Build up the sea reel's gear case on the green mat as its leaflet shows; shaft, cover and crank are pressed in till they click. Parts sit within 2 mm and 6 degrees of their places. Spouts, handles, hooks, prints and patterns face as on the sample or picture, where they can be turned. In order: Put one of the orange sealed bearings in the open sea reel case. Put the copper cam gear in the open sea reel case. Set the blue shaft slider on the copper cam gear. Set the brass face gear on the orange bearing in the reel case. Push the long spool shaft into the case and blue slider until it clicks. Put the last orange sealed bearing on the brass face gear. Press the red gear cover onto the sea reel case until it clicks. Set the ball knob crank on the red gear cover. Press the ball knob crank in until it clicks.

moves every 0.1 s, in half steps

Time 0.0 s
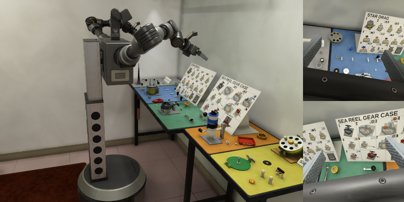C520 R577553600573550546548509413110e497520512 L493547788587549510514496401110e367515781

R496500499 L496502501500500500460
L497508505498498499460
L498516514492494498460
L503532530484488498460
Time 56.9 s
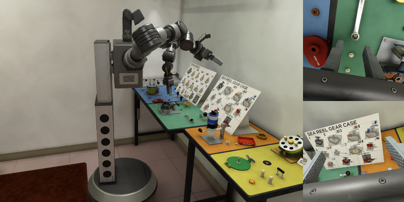C520 R590553565580550534534509406110e499520492 L540640682512599500528496404036e544543734

L530502626501520488500
L530502626501520488500e424508637
L530502626503522488500
L528502623503522488500
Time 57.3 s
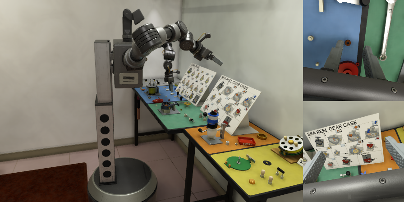C520 R590553566580550534534509406110e499520492 L545641703518598498516495401036e530545761

L528502623501522488500
L528502625501522488500
L530500626501522488500e380518593
L530500626501522488500e386516575
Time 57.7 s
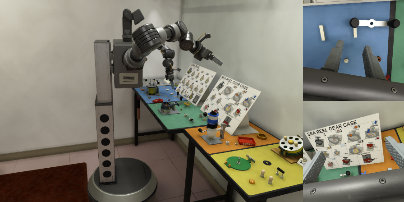C520 R590553566580550534534509406110e499520492 L551641730526596496500496400036e508549783

L530500624501522488500
L530500624501522486500
L526502621501522486500
L528500623501522488500
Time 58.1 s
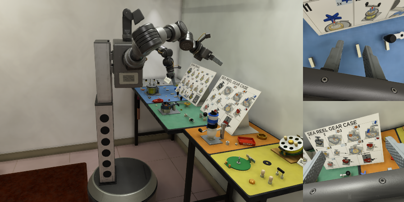C520 R590553565580550534534509406110e499520492 L556641750532594492487496401036e488553793

L528502623503524488500
L528508619503524486500
L525516611503524486500
L520530584501516490500e490510503
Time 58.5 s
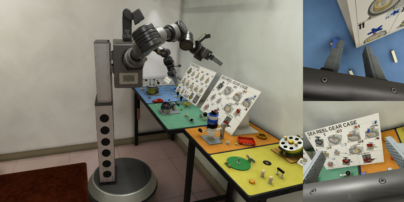C520 R590553565580550534534509406110e499520492 L561643776539591487470499405036e478556796

L513538554
L506534523
L503520506
hold
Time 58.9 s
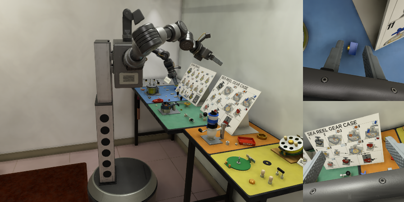C520 R591553566580550534534509406110e499520492 L563649783540591486467500406036e480557796

hold
L498500500
hold
hold
L498510498
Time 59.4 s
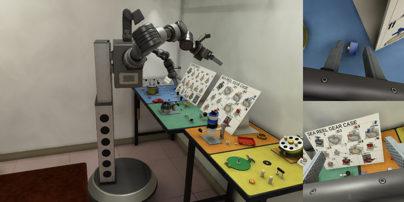C520 R590553566580550534534509406110e499520492 L563649783540591486467500406036e480558796

L498522498500502500500
L498532500
L500534500
L500528500
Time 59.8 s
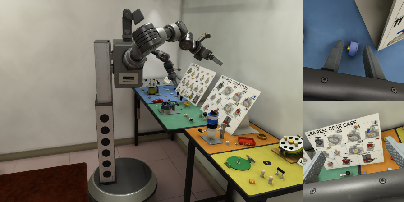C520 R590553566580550534534509406110e499520492 L563654783540591486466500406036e481560796

L500522500
L498516500
L498512500
L500506500
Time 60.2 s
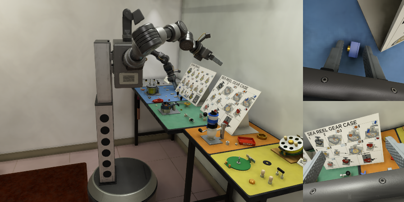C520 R590553565580550534534509406110e499520492 L563657783540591486466500406036e482561795

hold
hold
L500500500500500500464
hold
hold
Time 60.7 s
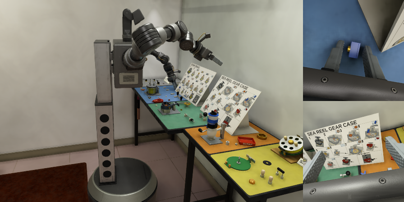C520 R590553565580550534534509406110e499520492 L563658783540591486466500406035e482561795

hold
hold
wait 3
L500488500
L498470498
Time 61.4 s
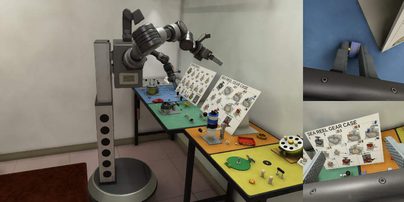C520 R590553566580550534534509406110e499520492 L563658783540591486466500406019e482561795

L499444492
L496426481500502500500
L493430467500512500500
L490446455500524502500
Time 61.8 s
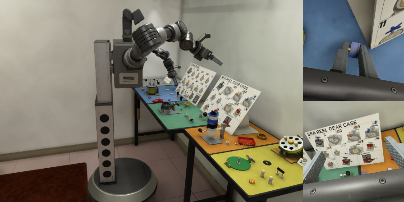C520 R590553565580550534534509406110e499520492 L562646780540590485464500407019e478557797

L488470440500534502500
L487482432500540500500
L481492424500542500500e510488497
L482494420498542500500e517488496
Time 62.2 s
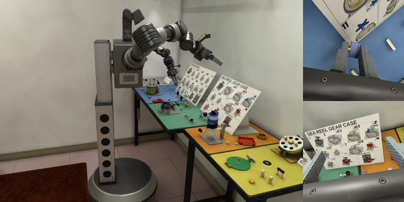C520 R590553566580550534534509406110e499520492 L559641768535591476443501418019e479555796

L480496418498542500500
L480498418500544500500
L480498420500542500500
L480498418500542502500
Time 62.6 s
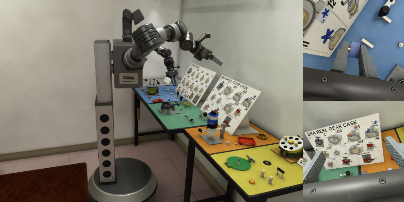C520 R590553565580550534534509406110e499520492 L556641752527591468422501437019e483553795

L480496418500542502500
L480496418500542500500
L480498420498542500500e544486482
L480498420498542500500e548486479
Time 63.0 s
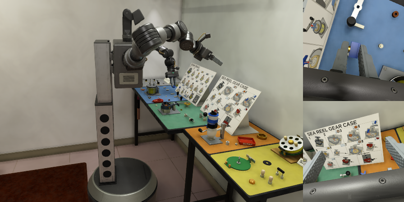C520 R590553565580550534534509406110e499520492 L552640739518591462409500458019e491552792

L482496418500542500500
L482496416500542500500
L482496418500542500500
L480498420500542502500
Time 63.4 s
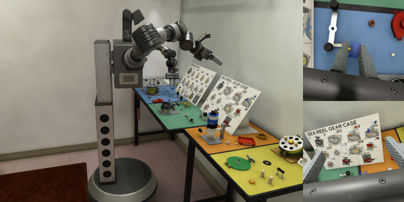C520 R590553566580550534534509406110e499520492 L549640723507591458401500485019e502550787

L480498420500542500500
L480498420500540500500
L480496418498542500500
L480496418498542500500e568486440
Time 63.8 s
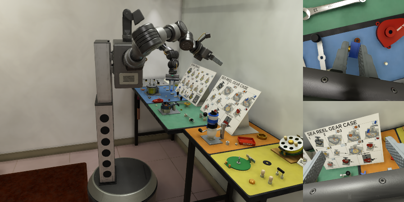C520 R590553566580550534534509406110e499520492 L545639707495591459401500512019e514549778

L480496418500542500500e568488438
L480496418500542500500e569488429
L480496418500542502500
L482496420500542500500
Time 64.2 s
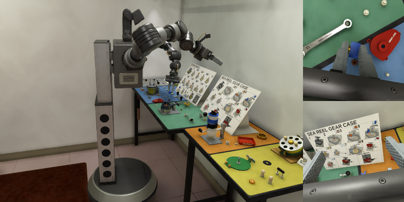C520 R590553565580550534534509406110e499520492 L541639692483591461408500539019e527547766

L480498418500542500500
L480498418500540500500
L480496418498540500500
L480496420498542500500
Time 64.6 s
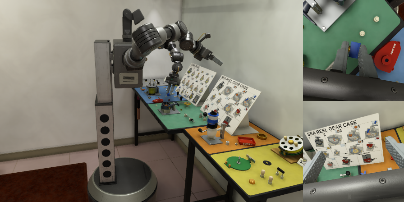C520 R590553565580550534534509406110e499520492 L538638676473591467422500563019e538546749

L480496420500542500500
L480498420500542500500
L482498420500542500500
L481498424500542500500
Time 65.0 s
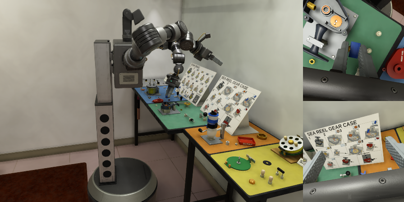C520 R590553565580550534534509406110e499520492 L533638659464591477446500584019e546545729

L484502434500540500500
L485506444500538500500e512488403
L489516453500526500500e508500420
L492522461500512500500
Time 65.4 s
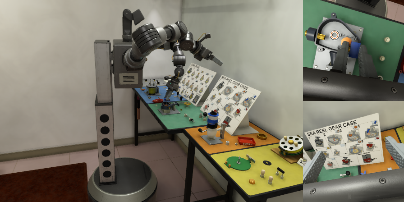C520 R590553565580550534534509406110e499520492 L531639647460591487468500595019e549544711

L494522475
L499514492
L500506500
L500502502
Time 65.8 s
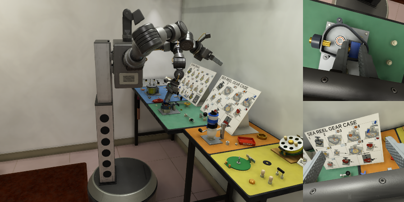C520 R590553565580550534534509406110e499520492 L530642644459590487469500595019e550547707

hold
hold
L500500500500502500500
L500504502
L500508502
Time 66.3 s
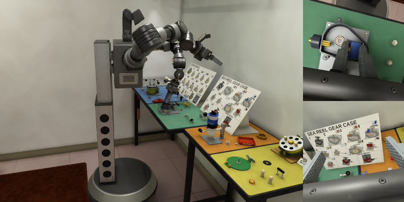C520 R590553565580550534534509406110e499520492 L530642644459590487469500595019e550547707

L498510502
L500512500
L500512500
L500512500
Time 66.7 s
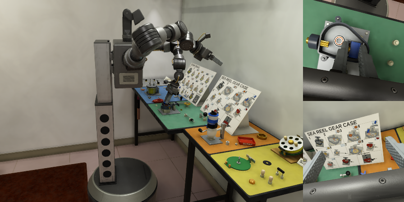C520 R590553565580550534534509406110e499520492 L530645644459590487469500595019e550549707

L500510500
L500510500
hold
hold
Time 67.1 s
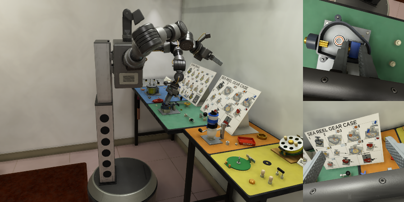C520 R590553565580550534534509406110e499520492 L530646644459590487469500595019e550550706

hold
L500502500500498500510
L500502500500498500504
hold
hold
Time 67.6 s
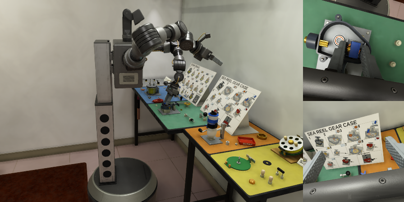C520 R590553565580550534534509406110e499520492 L530647644459590487469500595023e550550706

L498492500
L498480500
L504468504498496500505
L513466507498486502500
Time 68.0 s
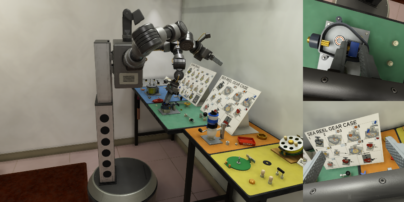C520 R590553565580550534534509406110e499520492 L530644644460590486468500595023e550548708

L525472515498474504500
L532484517495466506500
L536494520495460508500
L538498520493458507500
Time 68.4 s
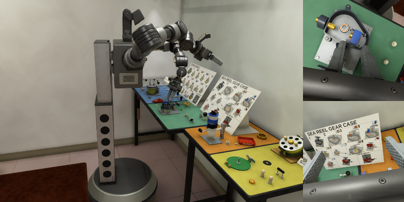C520 R590553565580550534534509406110e499520492 L536640647461588474446501584028e549548718

L538498522495458508500
L538496522495458508500
L538496520495458508500
L538496520493458505500
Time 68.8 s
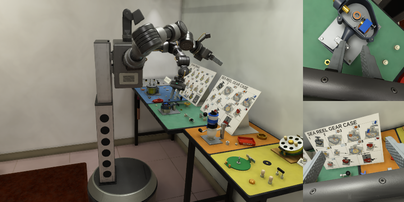C520 R590553565580550534534509406110e499520492 L543639651465586463427500569028e547553731

L538498520491458505500
L538496520492458503500
L538496520492458503500
L538496522492458503500
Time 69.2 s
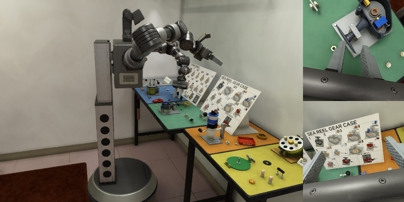C520 R590553566580550534534509406110e499520492 L551638655476582448410501543028e542557743

L538498520492458503500
L538498520492458503500
L540496520492458503500
L540496522490458501500
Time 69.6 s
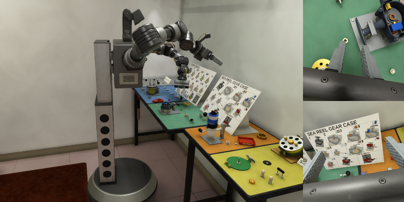C520 R590553565580550534534509406110e499520492 L559638659490579439401500516028e537562752

L540496522490458501500
L538496520490458499500
L538496520492458499500e477514532
L536498520492458499500
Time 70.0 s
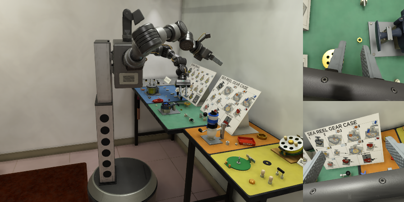C520 R590553566580550534534509406110e499520492 L566637663508575434401501489028e532566760

L534498518492458499500
L531502515490460497500
L529508515492466497500
L524520517494476499500
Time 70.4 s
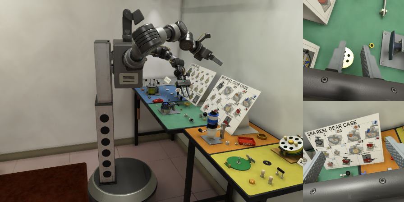C520 R590553566580550534534509406110e499520492 L572638666525571434406500465028e528570765

L519524512496486500500
L510520505
L504512500
L500504500
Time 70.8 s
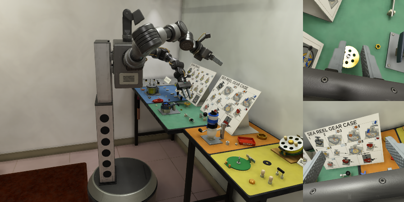C520 R590553565580550534534509406110e499520492 L574642667528570435408500461028e527574765

hold
hold
hold
L502512502
L502524502
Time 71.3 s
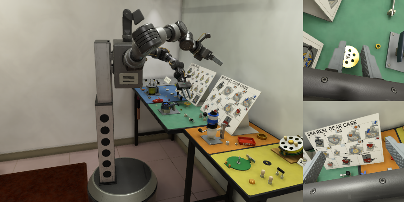C520 R590553565580550534534509406110e499520492 L574642667528570435408500461028e526574765

L502534504
L502534502
L502530502
L500524500
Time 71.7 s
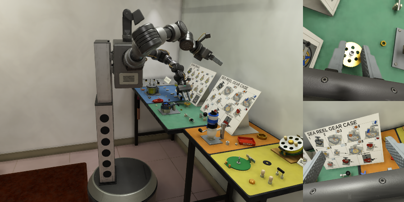C520 R590553566580550534534509406110e499520492 L574648668528570435408500461028e526578765

L500518500
L500512500
L500508500
hold
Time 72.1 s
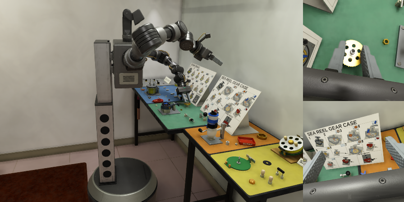C520 R590553565580550534534509406110e499520492 L574651668528570435408500461028e526580764

hold
L500498500500500500472
hold
hold
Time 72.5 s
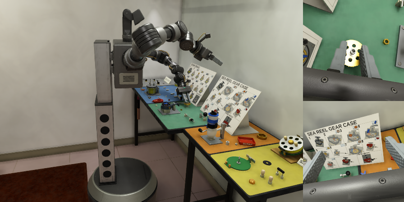C520 R590553565580550534534509406110e499520492 L574651668528570435408500461017e526580764

hold
hold
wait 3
R499510492500500502460 L500488500
R500522482500498504460 L498472500
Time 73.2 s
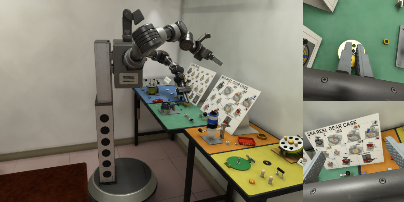C520 R590553565580550534534509406110e499521492 L574651668528570435408500461008e526580764

R502544462497498506460 L498444498
R501564446497496510460 L493422493e507444507
R500588440497494512460 L474408479
R499602446497488514460 L451412465
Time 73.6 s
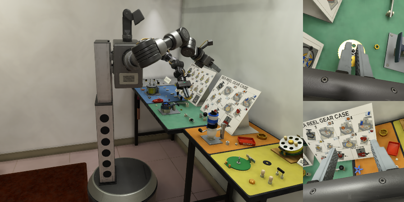C520 R591565556576555535536510407053e499537486 L573638666528570435408500461008e527571766

R497616466496482516471 L429438447
R497620488496476516500 L416464435
R495622514497470514500e523626512 L406490430
R491616531497466512500 L404498430
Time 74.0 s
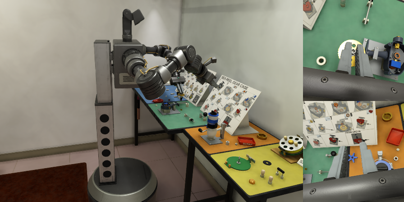C520 R590587553564562545549512413024e505569486 L558629655528571435408500461008e531568762

R487606545497462510500 L403500428e545504432
R485592553497462508500 L405502428
R486584559497462506500 L408510431
R485576565496460504500 L418522438
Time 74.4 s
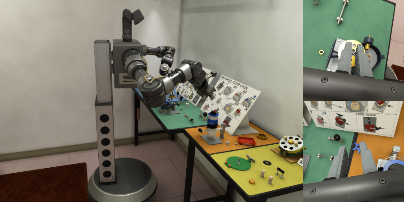C520 R588606563548567557568514428024e508578488 L540630642528570435408500461008e540569747

R485570569496458502500 L440534456
R483562569496458502500 L464538474
R479558566494460499500 L485532492
R480550562492460497500e545528533 L496518500
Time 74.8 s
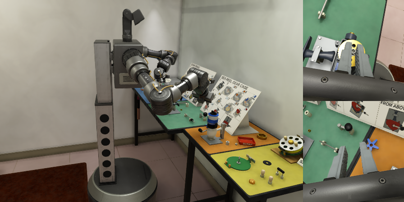C520 R585619575530569566585513448024e517588495 L531636635528571435408500461008e542578738

R478548558492460497500e545516531
R479544552492460497500e546504527 L500500500
R477542548492460497500e546502527
R478538542490460497500e546496527
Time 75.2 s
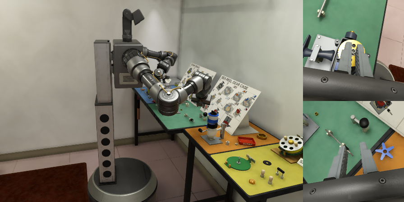C520 R581628586513572568596508472024e526590500 L531637635528570435408500461008e542579739

R478536538490460495500e545496529
R479534532488462495500e543494528
R481532524488462495500e541490528
R484530517488462495500e541486528
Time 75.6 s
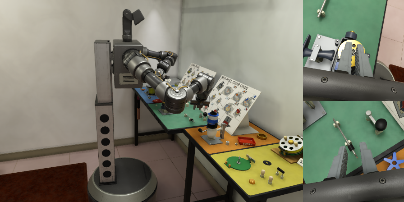C520 R577634592500576565600505494024e534589506 L531637635528570435408500461008e542579738

R485528511486462495500e542478526
R485528505485462492500e542476526
R488528501485462492500e540474526
R490530499487464493500e535482528
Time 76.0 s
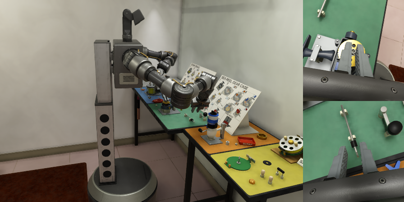C520 R574640593487582555597501523024e542585511 L531637635528570435408500461008e542579739

R492538497490476495500e522484516
R496544498e509494507
R498536498e502496500
R500520500e502496500
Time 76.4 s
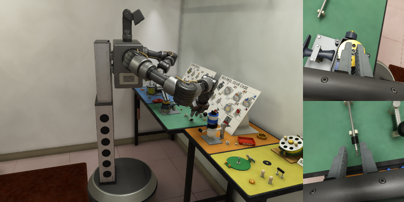C520 R573647593483585550594500533024e545583513 L531637635528570435408500461008e542579739

hold
hold
hold
R498500500
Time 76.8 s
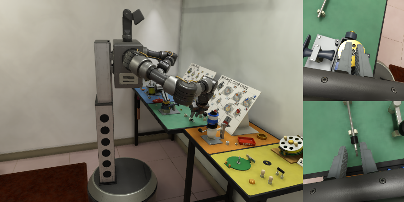C520 R573648593483585550595500533024e545583513 L531637635528570435408500461008e542579739

hold
L500502500502500500500
L500506500
L498510500502502502500
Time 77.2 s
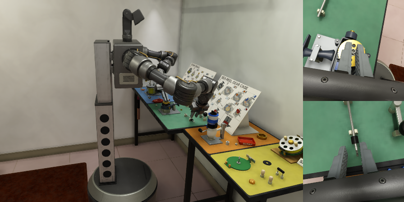C520 R573648593483585550595500533024e545583513 L531638635527571435408500461008e542579738

R500500500 L498512500
L500510500
L500510500
L500510500
